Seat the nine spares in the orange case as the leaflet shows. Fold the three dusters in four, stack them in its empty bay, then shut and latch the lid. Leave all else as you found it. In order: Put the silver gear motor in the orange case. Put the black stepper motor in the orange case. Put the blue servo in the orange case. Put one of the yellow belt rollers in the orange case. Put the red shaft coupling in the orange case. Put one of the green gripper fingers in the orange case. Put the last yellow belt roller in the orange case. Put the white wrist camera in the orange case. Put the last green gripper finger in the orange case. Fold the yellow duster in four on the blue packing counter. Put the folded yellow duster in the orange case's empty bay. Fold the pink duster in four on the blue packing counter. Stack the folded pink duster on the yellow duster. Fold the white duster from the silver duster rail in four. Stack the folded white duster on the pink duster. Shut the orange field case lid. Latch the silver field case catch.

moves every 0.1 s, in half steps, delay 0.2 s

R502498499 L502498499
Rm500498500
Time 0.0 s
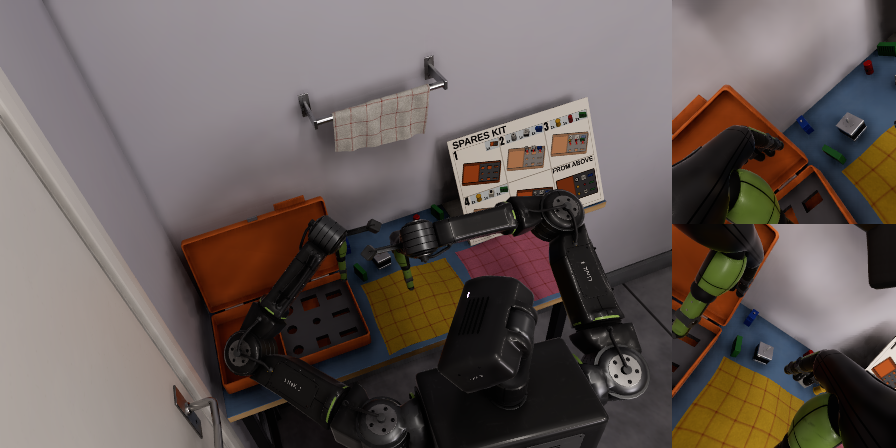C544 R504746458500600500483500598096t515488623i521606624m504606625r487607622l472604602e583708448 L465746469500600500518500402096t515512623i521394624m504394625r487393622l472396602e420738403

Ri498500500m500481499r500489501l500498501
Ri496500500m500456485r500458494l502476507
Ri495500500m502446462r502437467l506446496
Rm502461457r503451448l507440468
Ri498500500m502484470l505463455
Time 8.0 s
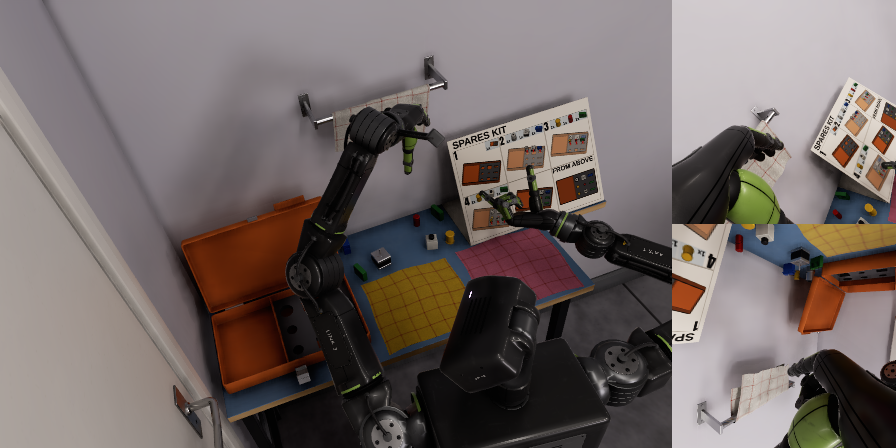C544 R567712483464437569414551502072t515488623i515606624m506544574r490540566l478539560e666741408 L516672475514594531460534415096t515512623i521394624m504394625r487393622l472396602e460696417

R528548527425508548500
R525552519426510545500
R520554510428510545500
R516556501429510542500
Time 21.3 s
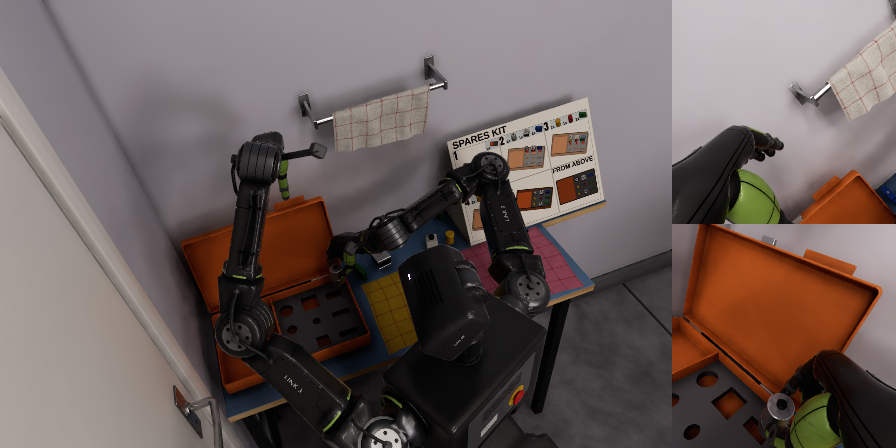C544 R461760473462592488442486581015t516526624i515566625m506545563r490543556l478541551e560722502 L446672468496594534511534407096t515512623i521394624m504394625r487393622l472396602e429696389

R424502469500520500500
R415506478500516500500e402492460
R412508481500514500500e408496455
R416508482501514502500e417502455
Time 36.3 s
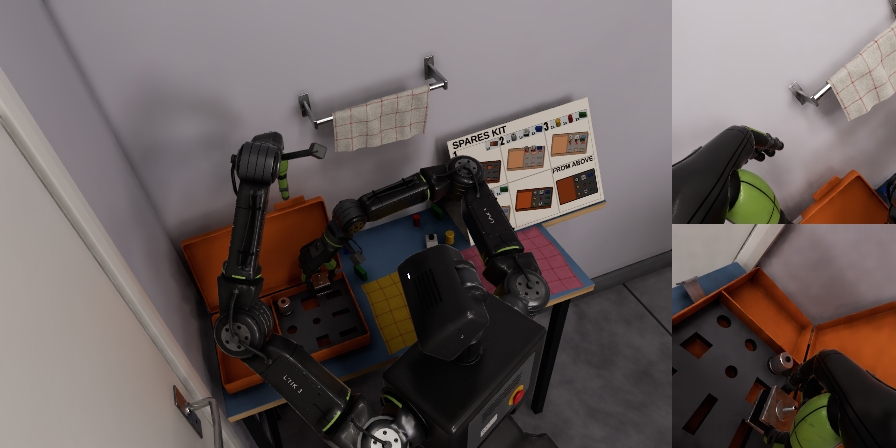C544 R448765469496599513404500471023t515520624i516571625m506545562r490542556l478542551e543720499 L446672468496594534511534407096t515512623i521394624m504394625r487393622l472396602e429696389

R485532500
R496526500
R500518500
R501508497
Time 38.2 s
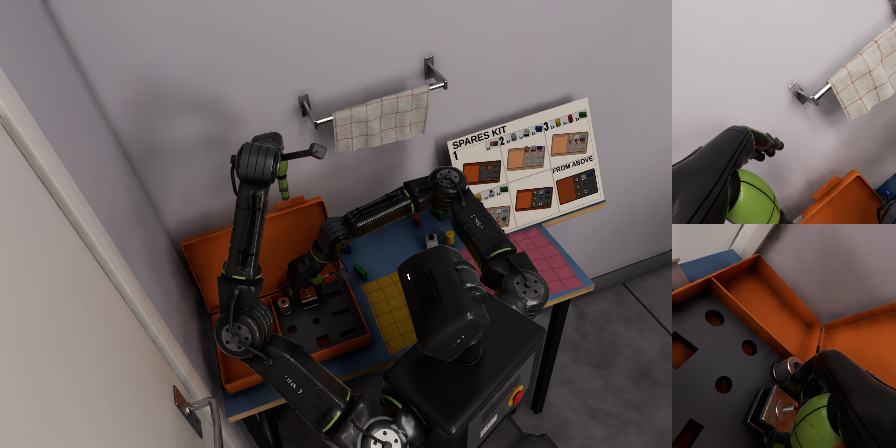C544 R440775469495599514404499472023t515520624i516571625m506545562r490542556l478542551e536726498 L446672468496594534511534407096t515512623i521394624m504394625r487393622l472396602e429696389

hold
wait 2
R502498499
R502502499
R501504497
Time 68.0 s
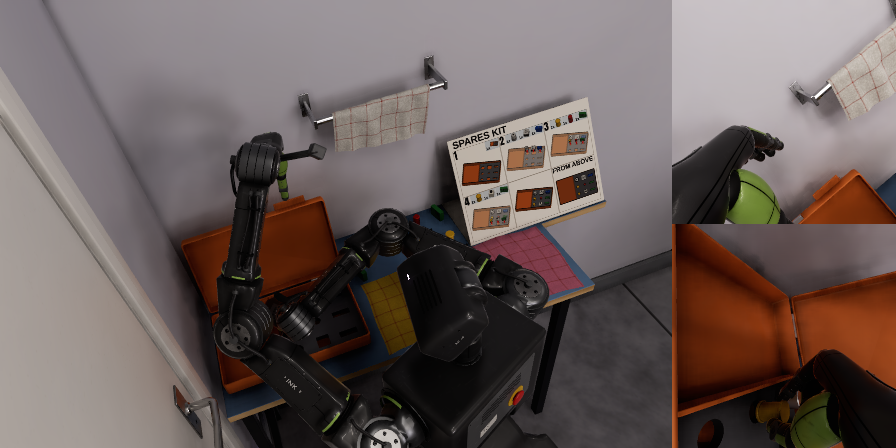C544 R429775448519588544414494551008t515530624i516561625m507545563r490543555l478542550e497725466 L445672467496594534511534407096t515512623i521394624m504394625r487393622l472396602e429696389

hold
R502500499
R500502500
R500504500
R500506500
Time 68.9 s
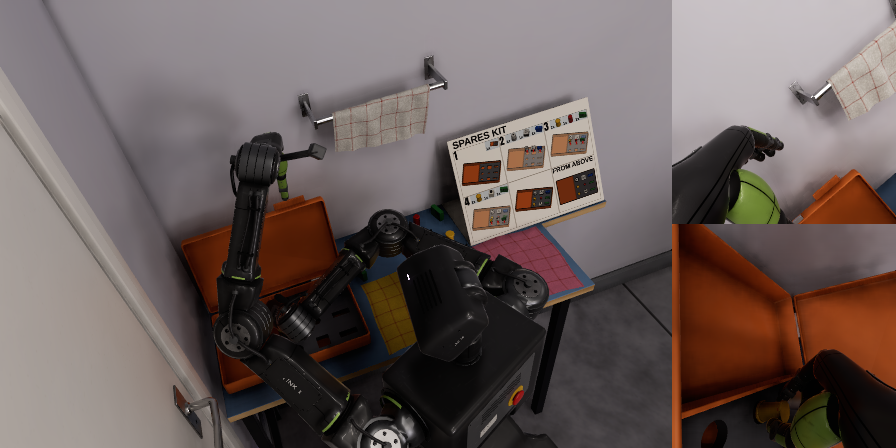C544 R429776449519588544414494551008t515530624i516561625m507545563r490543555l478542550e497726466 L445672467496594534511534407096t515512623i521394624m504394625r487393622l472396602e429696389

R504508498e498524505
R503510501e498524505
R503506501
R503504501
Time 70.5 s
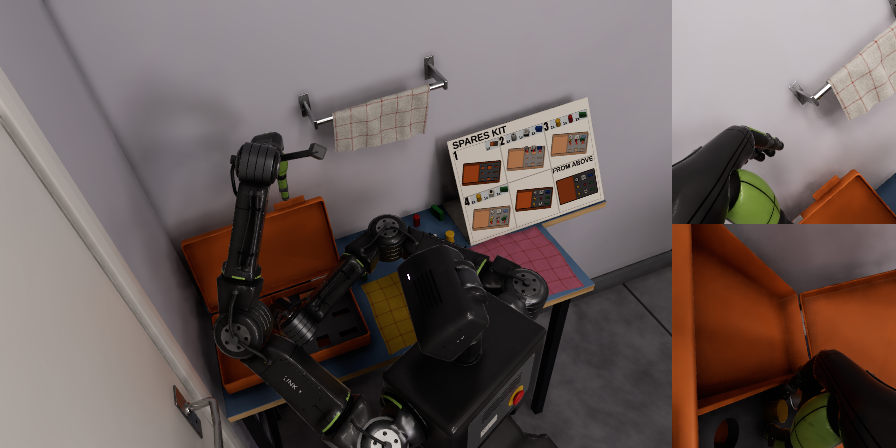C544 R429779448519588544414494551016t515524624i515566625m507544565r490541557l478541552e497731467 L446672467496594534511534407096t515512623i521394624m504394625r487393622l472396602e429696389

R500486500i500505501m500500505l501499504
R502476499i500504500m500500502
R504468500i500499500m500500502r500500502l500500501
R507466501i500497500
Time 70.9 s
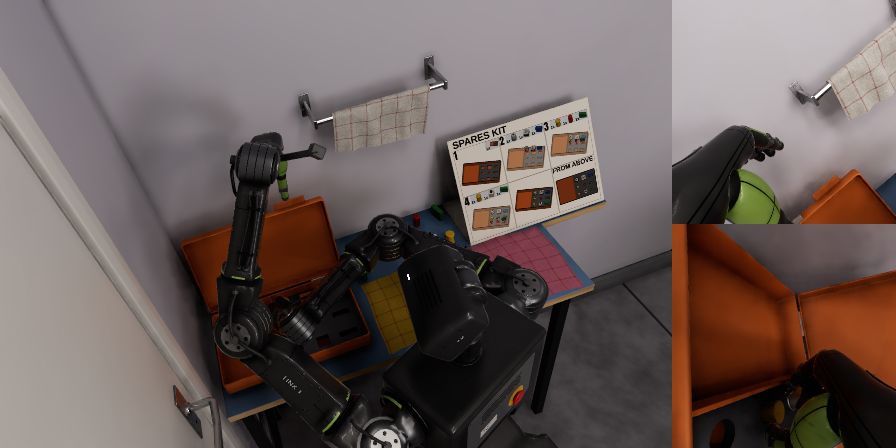C544 R429778448519588544414494551018t515524624i515572625m507543572r490541564l479539559e497730467 L445672467496594534511534407096t515512623i521394624m504394625r487393622l472396602e429696389

R512468503r500499501
R532470512500496500500r500499501
R555474523499492498500
R573478530499490498500e556472558
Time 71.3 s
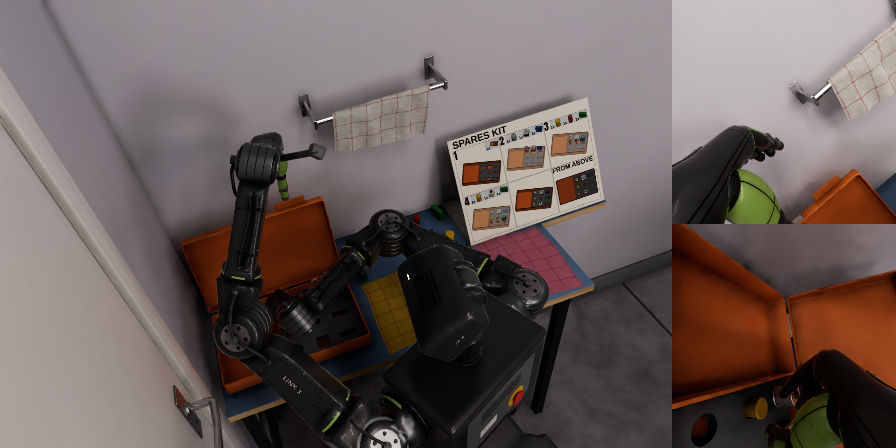C544 R431771449519588544414493550017t515524624i515570625m507543574r490541565l479539559e498727468 L445672467496594534511534407096t515512623i521394624m504394625r487393622l472396602e429696389

R582480534500488500500e568456556
R585480535501488497500e575460558
R587482535501488497500
R580486540499486498500
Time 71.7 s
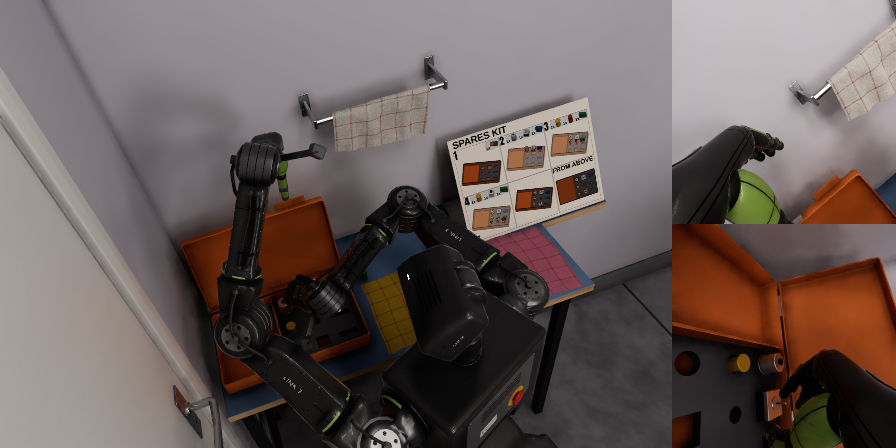C544 R446767455516588546410494543017t515524624i515570625m507543574r490540566l479539559e509721479 L446672468496594534511534407096t515512623i521394624m504394625r487393622l472396602e429696389

R576492549499486498500
R573496557501484497500
R570500560502482499500
R567502564502480499500
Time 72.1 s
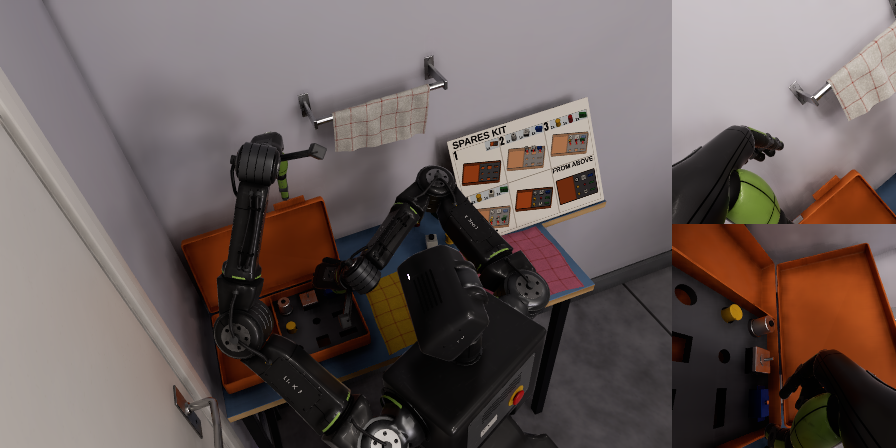C544 R463765465511587547406495533017t515524624i515570625m507543574r490540566l479539559e527719492 L446672468496594534511534407096t515512623i521394624m504394625r487393622l472396602e429696389

R565502564502480499500
R567502564501482497500
R567502564500482500500
R566504566500480500500
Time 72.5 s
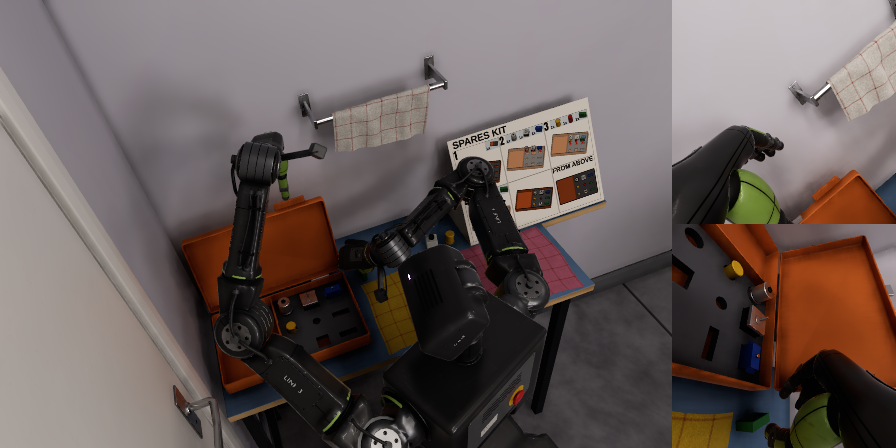C544 R477766479505587549402495519017t515524624i515570625m507543574r490540566l479539559e552724502 L446672468496594534511534407096t515512623i521394624m504394625r487393622l472396602e429696389

R566504566502480499500
R565504564502484499500
R562504566502488499500
R559506570502492499500
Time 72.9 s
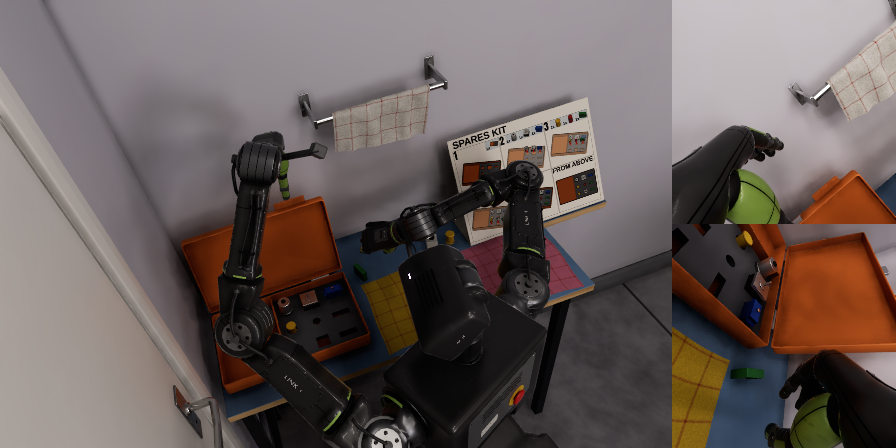C544 R491767493498587550400495504017t515524624i515570625m507543574r490540566l479539559e581732502 L446672468496594534511534407096t515512623i521394624m504394625r487393622l472396602e429696389

R555508571
R553508572
R553510570499500498500
R553510570
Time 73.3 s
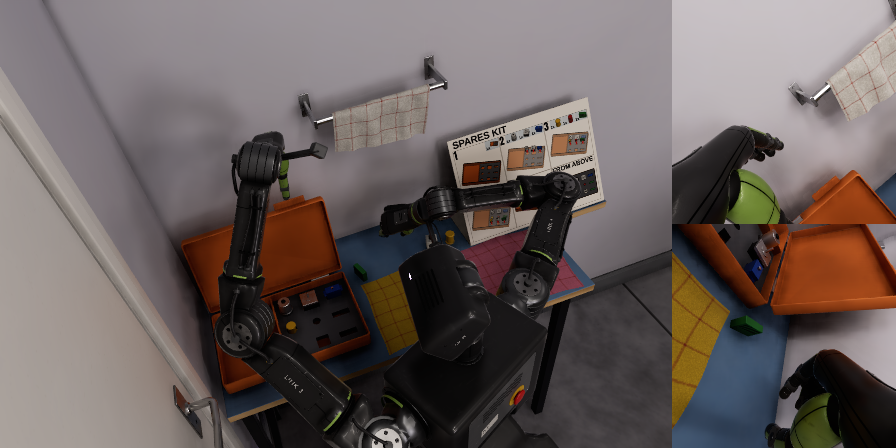C544 R502768507495586550400495499017t515524624i515570625m507543574r490540566l479539559e601738495 L446672468496594534511534407096t515512623i521394624m504394625r487393622l472396602e429696389

R553510570
R546512565
R535514556
R524514542
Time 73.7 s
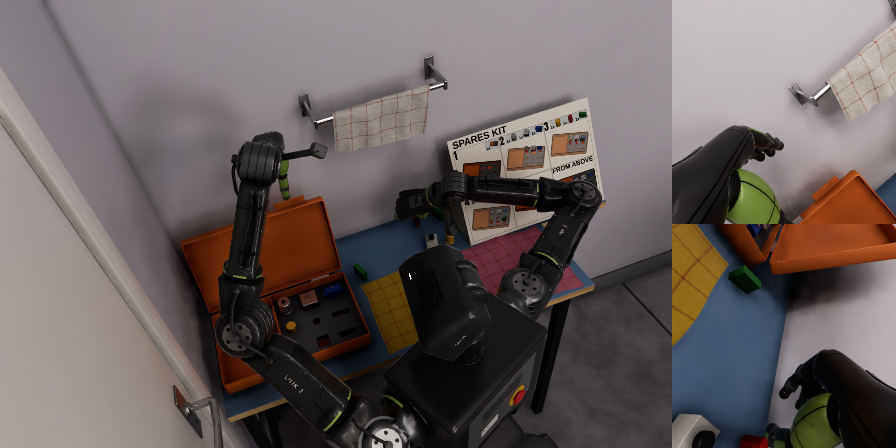C544 R514771524495587550400495499017t515524624i515570625m507543574r490540566l479539559e612741488 L446672468496594534511534407096t515512623i521394624m504394625r487393622l472396602e429696389

R514510529
R506506513
R502502504
hold
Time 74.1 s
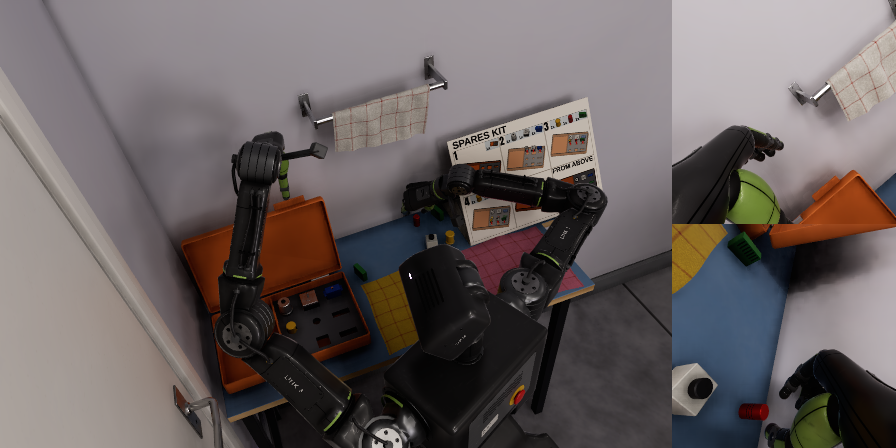C544 R519774533495587549400495499017t515524624i515570625m507543574r490540566l479539559e614742486 L446672468496594534511534407096t515512623i521394624m504394625r487393622l472396602e429696389

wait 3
R498496496
R495496494
hold
hold
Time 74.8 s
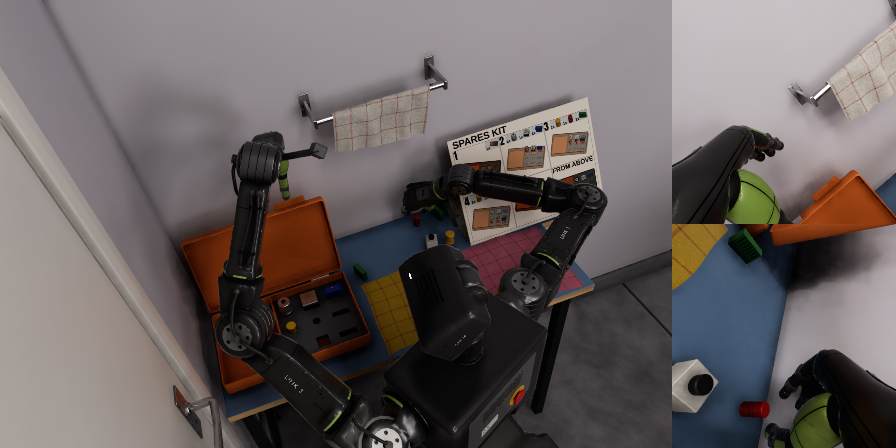C544 R519774533495587550400495499017t515524624i515570625m507543574r490540566l479539559e614742486 L446672468496594534511534407096t515512623i521394624m504394625r487393622l472396602e429696389

hold
R499502498
R502508499
R502516499
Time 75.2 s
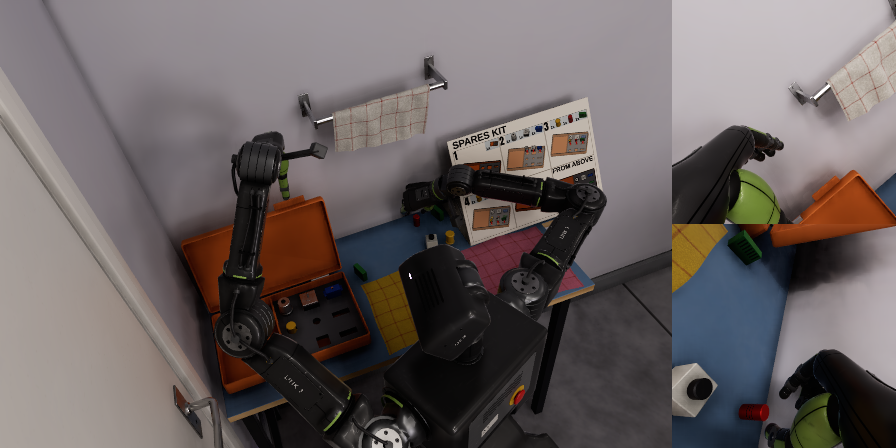C544 R518774533495587550400495499017t515524624i515570625m507543574r490540566l479539559e614742486 L446672468496594534511534407096t515512623i521394624m504394625r487393622l472396602e429696389

R502520499
R501518497
R499514498
R499510498
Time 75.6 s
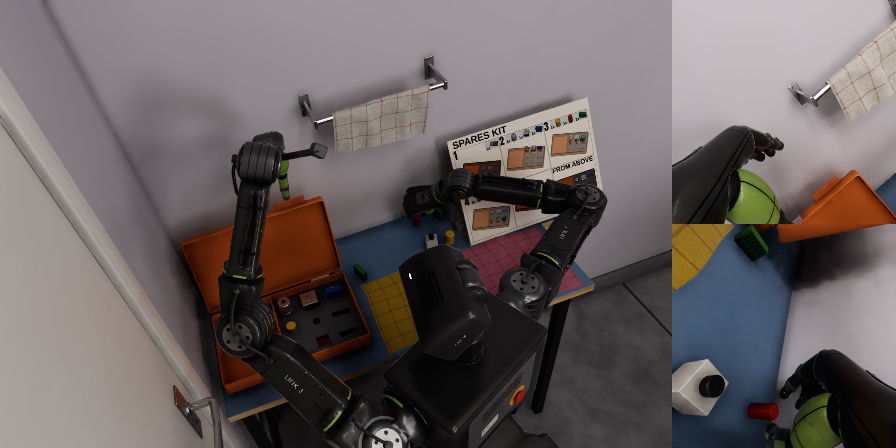C544 R519778533495587550400495499017t515524624i515570625m507543574r490540566l479539559e615742486 L446672468496594534511534407096t515512623i521394624m504394625r487393622l472396602e429696389

R499508498
hold
hold
hold
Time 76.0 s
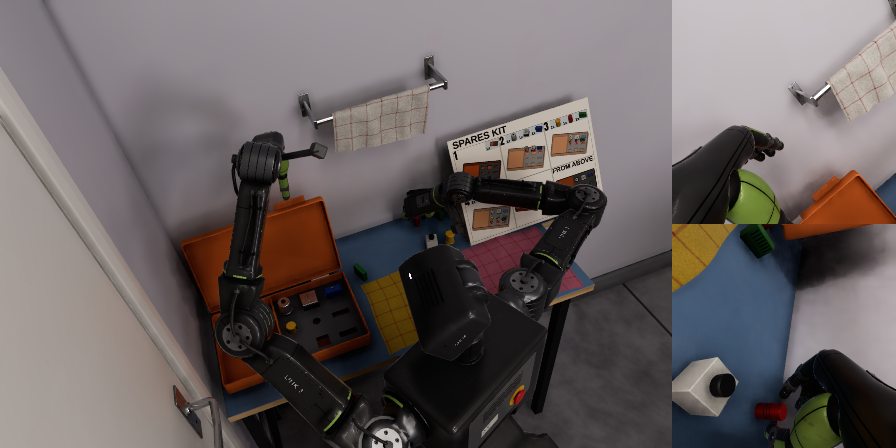C544 R518781533495587550400495499017t515524624i515570625m507543574r490540566l479539559e615743486 L446672468496594534511534407096t515512623i521394624m504394625r487393622l472396602e429696389

Rt500504500i500495500
hold
Rt500504500i500495500
Rt500504500i500495500
Ri501495500
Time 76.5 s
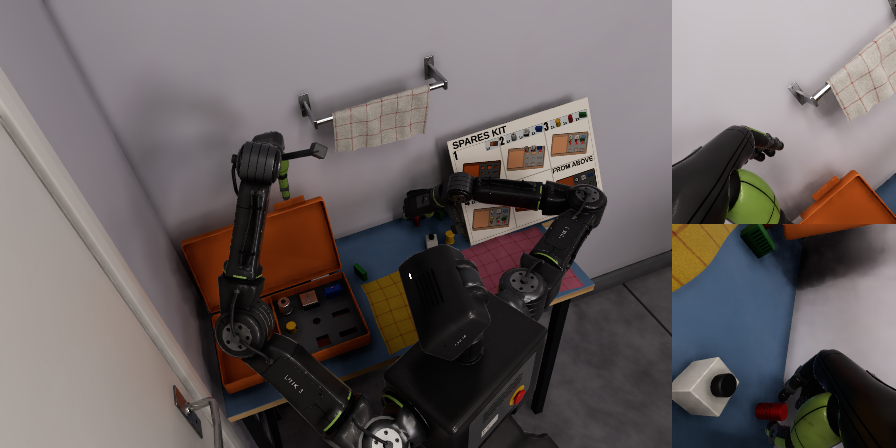C544 R518781533495587550400495499013t515527624i515566625m507543574r490540566l479539559e615743486 L446672468496594534511534407096t515512623i521394624m504394625r487393622l472396602e429696389

Rt500503500i501495500
Rt500499500i500498500
Rt500504499i500495499r500500499
Rt501509498i501492497m500500497r500500497l500501498
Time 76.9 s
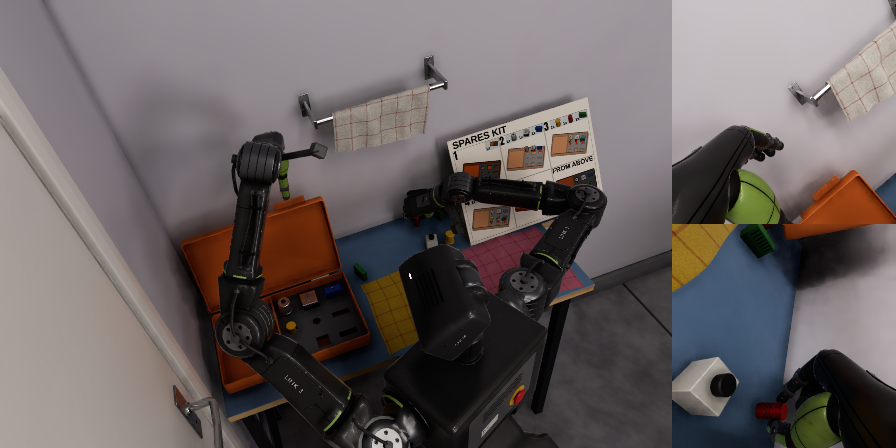C544 R518781533495587550400495499007t515530624i516561626m507543574r490540566l479539559e615743486 L446672468496594534511534407096t515512623i521394624m504394625r487393622l472396602e429696389

Rt501510497i502491497l501500497
Rt501511497i502490497m500500497r500500497l501501497
Rm500500497r500500497l501501498
Ri501490497m500500497r500500497l500500498
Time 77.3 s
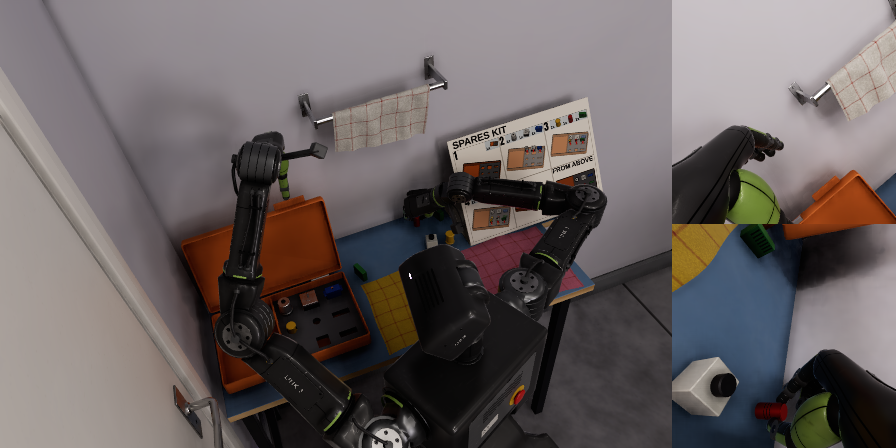C544 R518781533495587550400495499006t515531624i516560625m507543571r490540563l479539557e615743486 L446672468496594534511534407096t515512623i521394624m504394625r487393622l472396602e429696389

Rm500500497r500500497l500500498
hold
R499494498m500500497r500501497l500501498
R499488498
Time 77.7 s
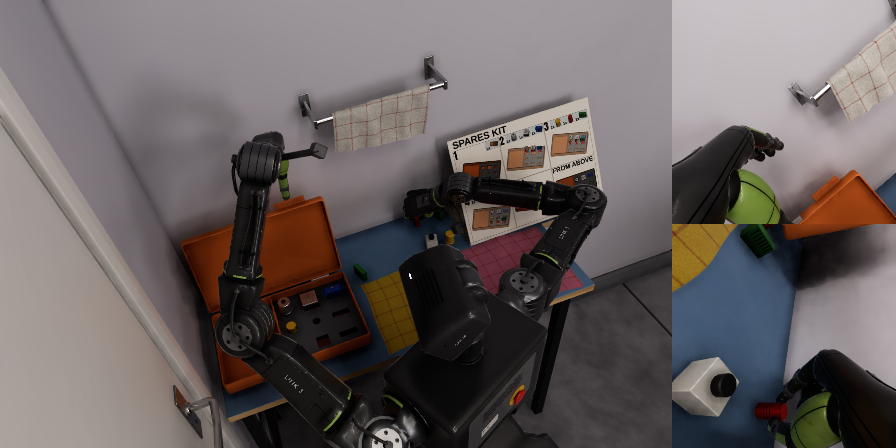C544 R518781533495587550400495499006t515531624i516560625m507544568r490540560l479540554e615743486 L446672468496594534511534407096t515512623i521394624m504394625r487393622l472396602e429696389

R496480495m500500497l500501498
R491474491498500501500m500501498r499501499
R481464478
R470456459
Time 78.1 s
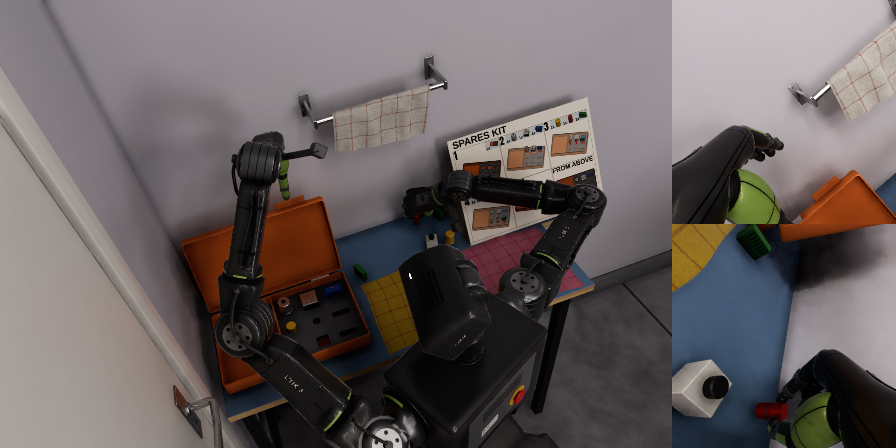C544 R518778533495587550400495499006t515531624i516560625m507544564r490541557l478541552e614743486 L446672468496594534511534407096t515512623i521394624m504394625r487393622l472396602e429696389

R460454442m500501499r500501499e475484518 Le500502500
R454456431
R452464425
R454478420
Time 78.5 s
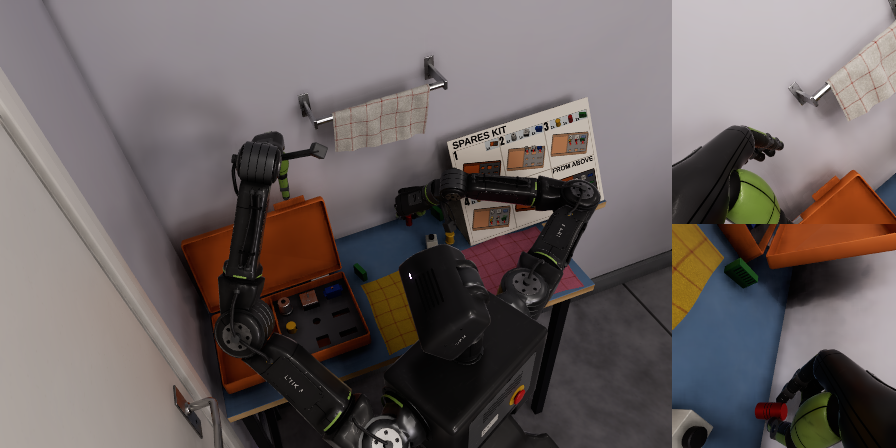C544 R511770524495587549400495499007t515531624i516560625m507545563r490542556l478541551e611741489 L446672468496594534511534407096t515512623i521394624m504394625r487393622l472396602e429696389

R453486418
R452490416
R452490416498498501500e440476528
R452490416e433470527
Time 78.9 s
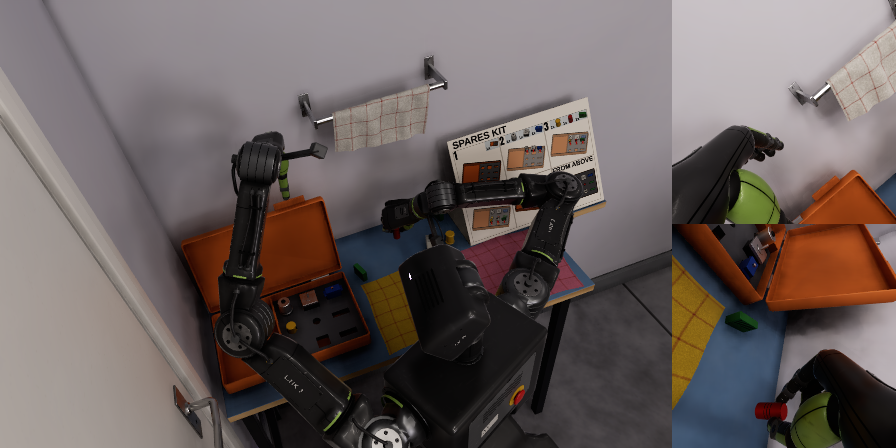C544 R501766507495587549400495499007t515531624i516560625m507545563r490542556l478541551e602737494 L446672468496594534511534407096t515512623i521394624m504394625r487393622l472396602e429696389

R454490416
R454492416
R449492418500502500500
R441494421500504500500
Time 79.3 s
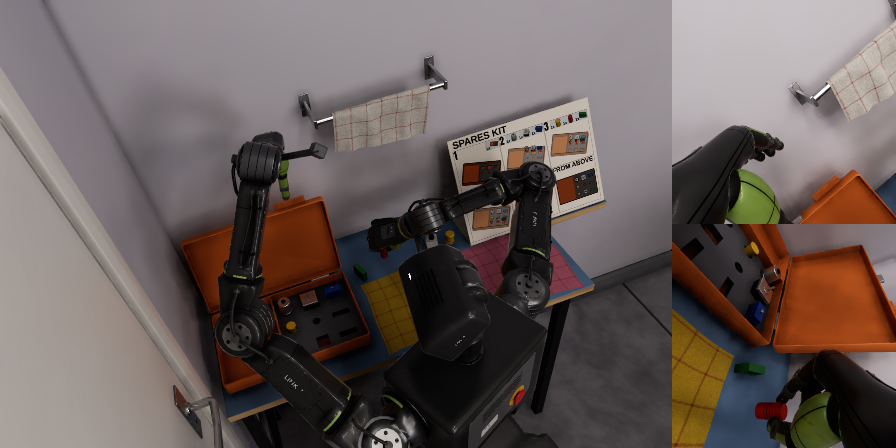C544 R492765489495587548400495499007t515531624i516560625m507545563r490542556l478541551e587732500 L446672468496594534511534407096t515512623i521394624m504394625r487393622l472396602e429696389

R437496426500506500500e378464504
R436498428498508501500e377466491
R435500431498508501500e375472479
R434502434501506502500e380478470
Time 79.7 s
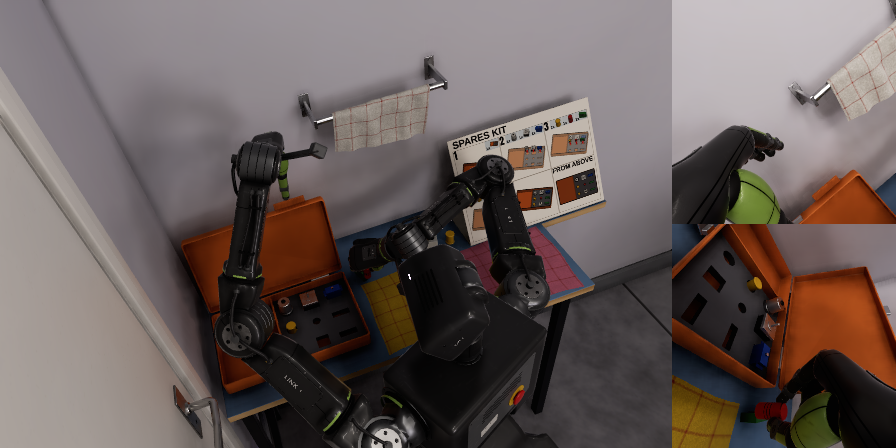C544 R481764475497587549400495502007t515531624i516560625m507545563r490542556l478541551e563725503 L446672468496594534511534407096t515512623i521394624m504394625r487393622l472396602e429696389

R434504443501504502500e396484467
R432506454500504500500
R428508465
R427510472
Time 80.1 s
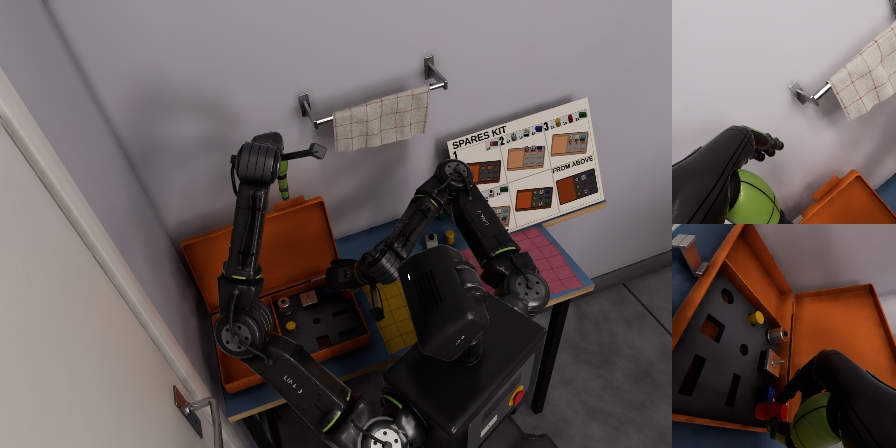C544 R465765460499587549400495507007t515531624i516560625m507545563r490542556l478541551e538720497 L446672468496594534511534407096t515512623i521394624m504394625r487393622l472396602e429696389

R436512477
R447516481
R460520485
R479526492
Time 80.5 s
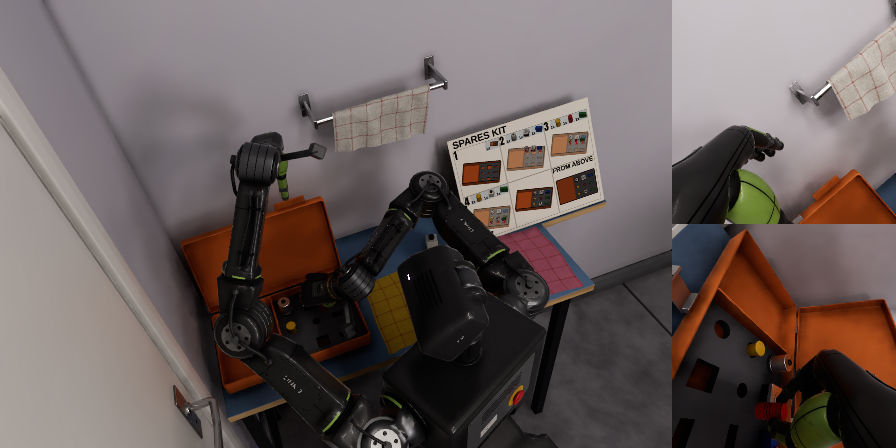C544 R450768455500587549400496508007t515531624i516560625m507545563r490542556l478541551e523721490 L445672468496594534511534407096t515512623i521394624m504394625r487393622l472396602e429696389

R492524497
R496520497
R496512497
hold
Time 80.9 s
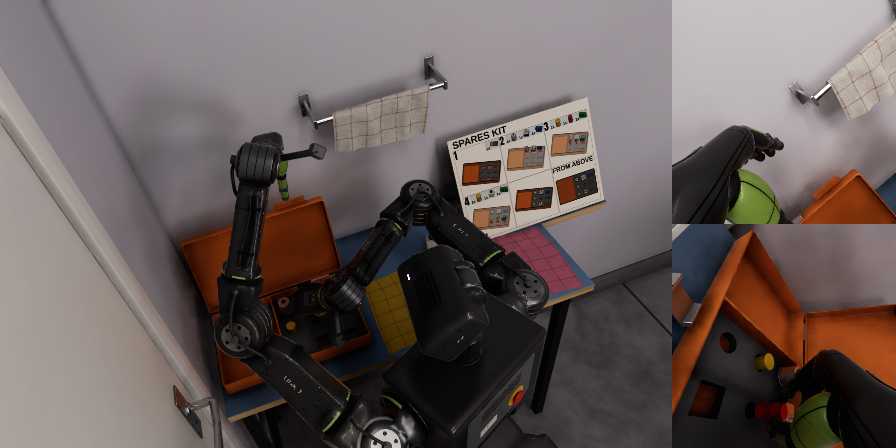C544 R445773453500587549400495508007t515531624i516560625m507545563r490542556l478541551e517725487 L446672467496594534511534407096t515512623i521394624m504394625r487393622l472396602e429696389

hold
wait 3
R505498502
hold
hold
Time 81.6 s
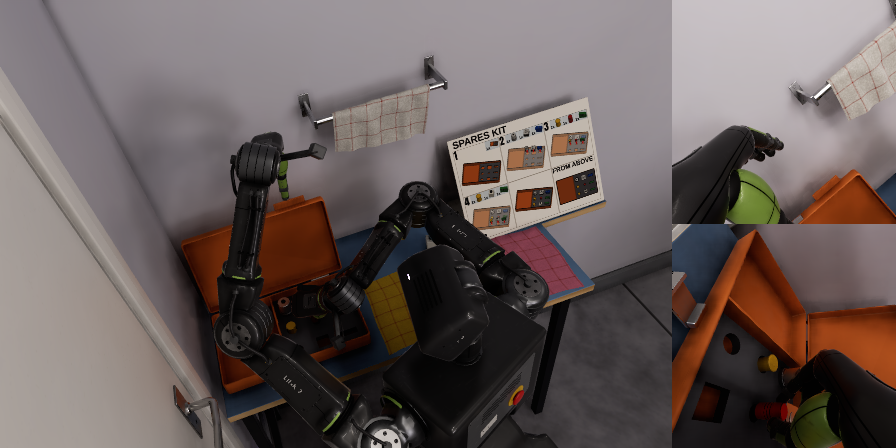C544 R444774453500587549400495508007t515531624i516560625m507545563r490542556l478541551e516726487 L446672467496594534511534407096t515512623i521394624m504394625r487393622l472396602e429696389

hold
R503500496504500500500
R503502496507500501500
R505504496510500502500
R505506496510500502500
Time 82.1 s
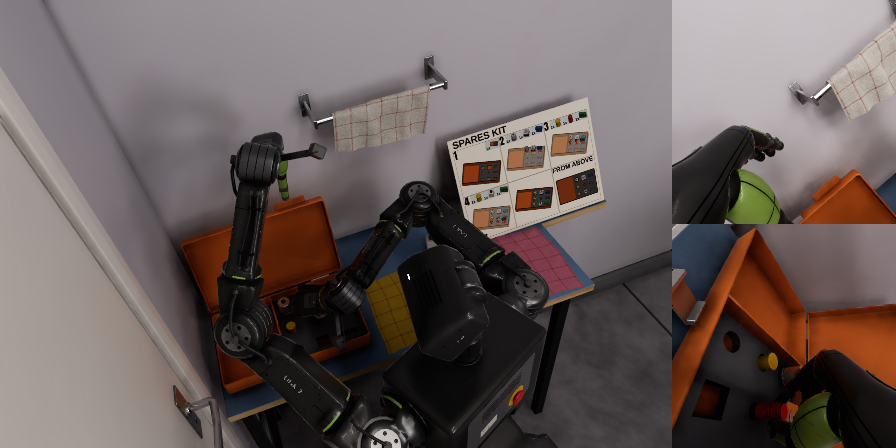C544 R445774453500587549400495508007t515531624i516560625m507545563r490542556l478541551e517726487 L446672467496594534511534407096t515512623i521394624m504394625r487393622l472396602e429696389

R503506496e495492494
R502504499502500499500e495496494
R502504499e497502499
R502508499
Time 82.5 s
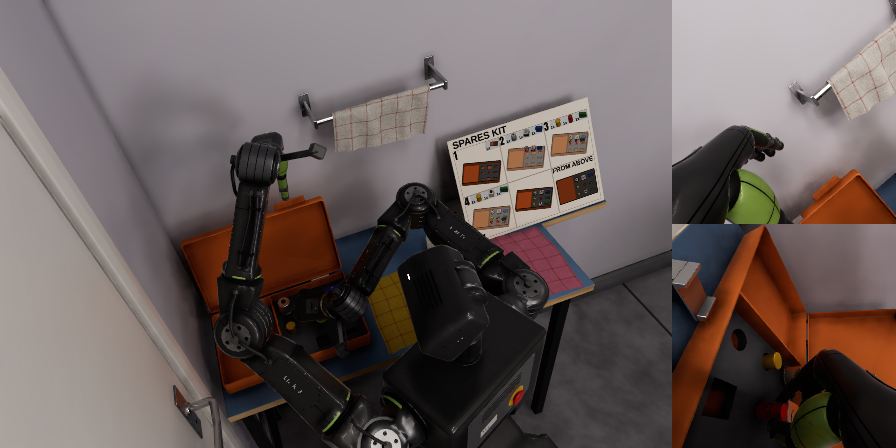C544 R445776453499584555400493507007t515531624i516560625m507545563r490542556l478541551e515725486 L445672467496594534511534407096t515512623i521394624m504394625r487393622l472396602e429696389

R502510499
R502510499
R502508499
R502504499
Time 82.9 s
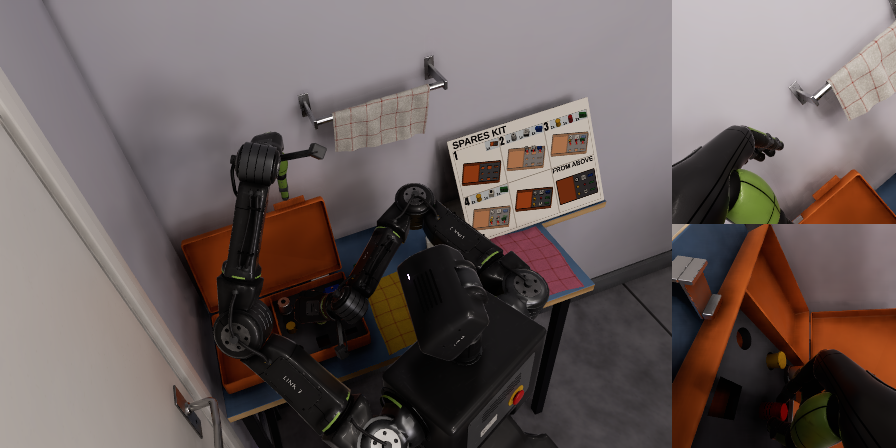C544 R445778453499584555400494508007t515531624i516560625m507545563r490542556l478541551e514726486 L446672468496594534511534407096t515512623i521394624m504394625r487393622l472396602e429696389

hold
hold
Rt501508498i501493498
R502498499t500503499i500498499
Rt500499500i500501500
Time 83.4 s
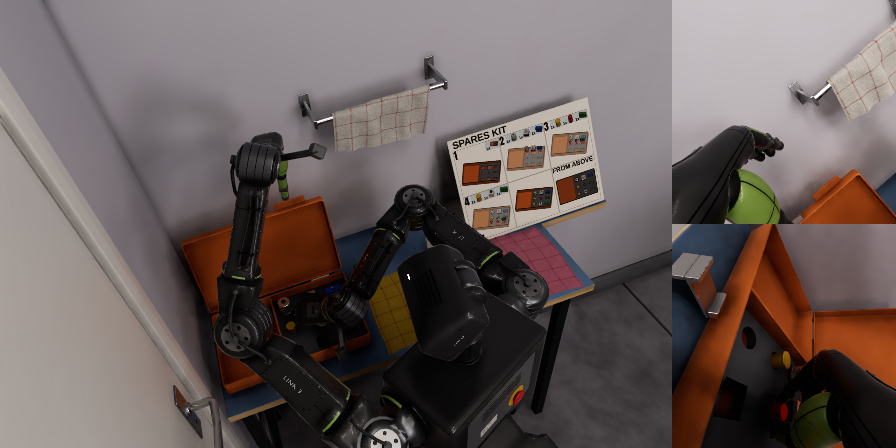C544 R445779453499584555400494507007t515531624i516560625m507545563r490542556l478541551e514727486 L446672467496594534511534407096t515512623i521394624m504394625r487393622l472396602e429696389

Rt500497500i500503500
Rt500495500i500505500
Rt500494500i500507500m500498503r500500503l500499502
Rt500497500m500499504r500499504l500498505
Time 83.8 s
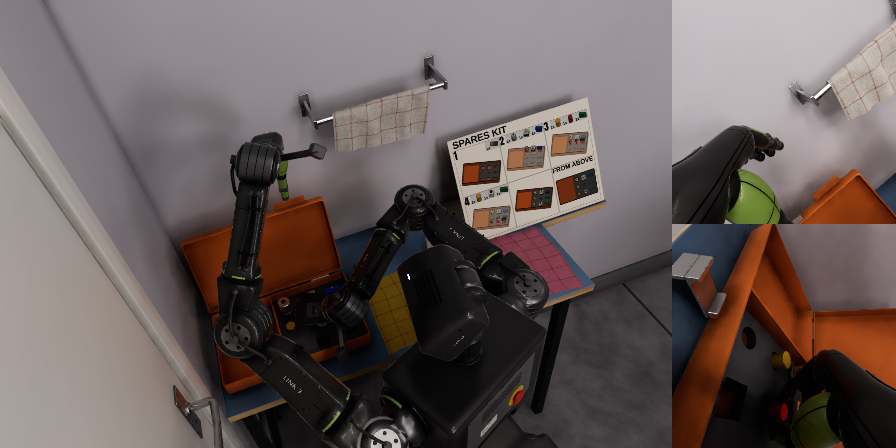C544 R445779453499584555400494507010t515529624i516563626m507545563r490542556l478541551e514727486 L446672467496594534511534407096t515512623i521394624m504394625r487393622l472396602e429696389

Ri500502500m499499508r500500505l500499504
Rm499499507r500499504
Rm500500503r500500503l501500502
Rm500500502
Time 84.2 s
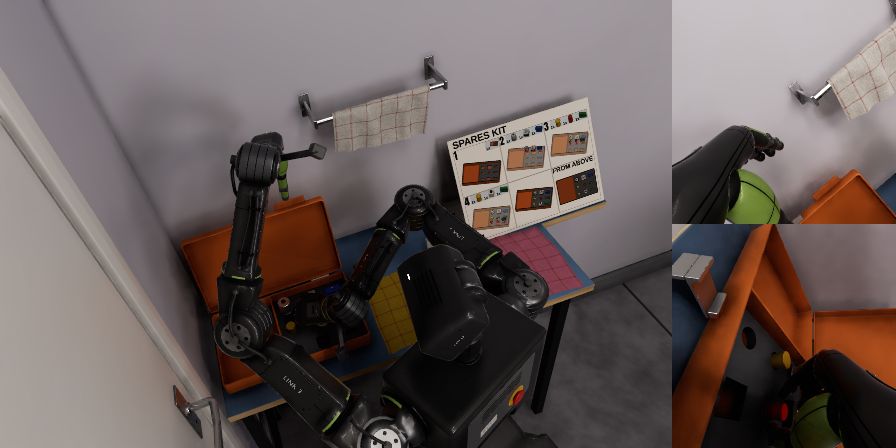C544 R445779453499584555400494507016t515525624i516569626m506544569r490542561l478540556e514727486 L446672467496594534511534407096t515512623i521394624m504394625r487393622l472396602e429696389

Rm500500502r500500502l500500502
Rm500500502r500500502l500500502
Rm500500502
R502490499r500499501
R502482499r500499501
R502470499l501499501
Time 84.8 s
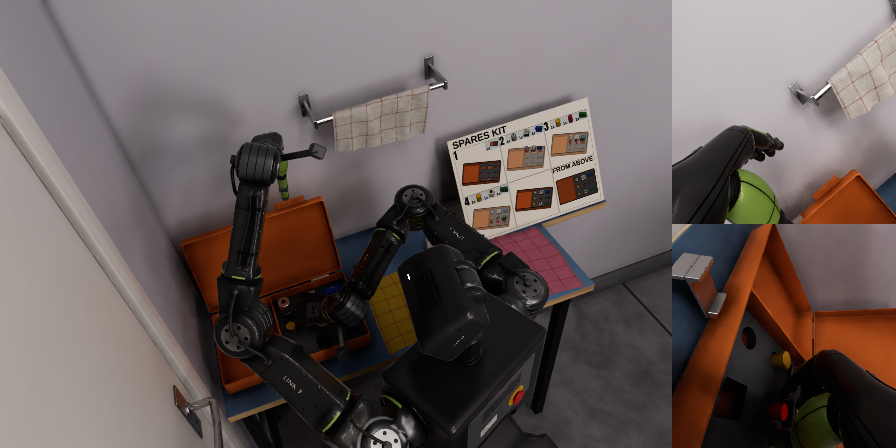C544 R445779453499584555400494507016t515525624i516569626m506543574r490541565l478540559e514727486 L446672467496594534511534407096t515512623i521394624m504394625r487393622l472396602e429696389

R504464500
R513464505498496501500
R526468512496490500500
R544478524493482499500
